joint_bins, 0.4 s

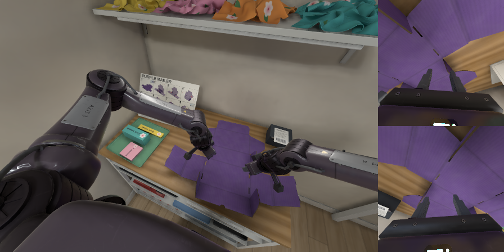R joints 95 32 -125 100 -40 -15 108, 526 -100 108, 34 17 -93, -70 71 -12, 59. L joints 90 35 -118 101 -47 -21 119, 518 117 100, 34 -10 -93, 52 85 10, 44. Torso joints 814. Base. Camera 128 34 724, 61 29 -74, 43 -90 0

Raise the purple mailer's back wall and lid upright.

135 103 129 119 112 156 99 196 138 119 123 100 119 176 70 154 130 128 128 128
